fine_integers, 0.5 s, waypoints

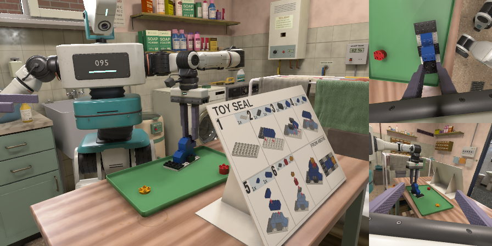R 424 -192 257, 9 99 -7, 100 -9 0, 128. L 343 291 92, 0 0 -100, -76 -65 0, 30. Base. Camera 1170 96 358, -95 20 -25, 22 98 -4
42354,-19182,25718,-13289,-12153,-12407,12800,34259,29060,9156,-28506,13170,46,3044,0,0,0

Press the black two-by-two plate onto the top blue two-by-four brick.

42353,-19184,25732,-13288,-12153,-12408,12800,34392,28858,8943,-28491,13169,-34,113,-12,0,0
